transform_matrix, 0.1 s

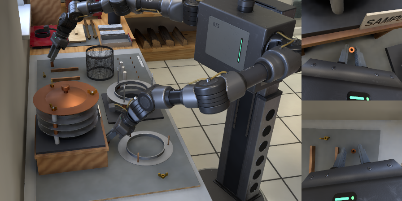R 528 -814 64, 50 -8 -87, -15 -99 0, 34. L 625 -100 38, 42 -48 -77, -75 -66 0, 19. Base. Camera 1291 1017 1019, -52 -67 -53, -80 60 3
right matrix: 0.855 -0.149 0.496 0.528 -0.128 -0.989 -0.076 -0.814 0.502 0.002 -0.865 0.064; gripper: 0.034
left matrix: 0.503 -0.753 0.424 0.625 -0.580 -0.658 -0.481 -0.100 0.641 -0.004 -0.768 0.038; gripper: 0.019
base: 0.000 0.000 0.000

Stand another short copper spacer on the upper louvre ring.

right matrix: 0.856 -0.149 0.496 0.528 -0.128 -0.989 -0.076 -0.814 0.502 0.002 -0.865 0.063
left matrix: 0.503 -0.752 0.425 0.625 -0.578 -0.659 -0.482 -0.100 0.642 -0.004 -0.766 0.039; gripper: 0.000
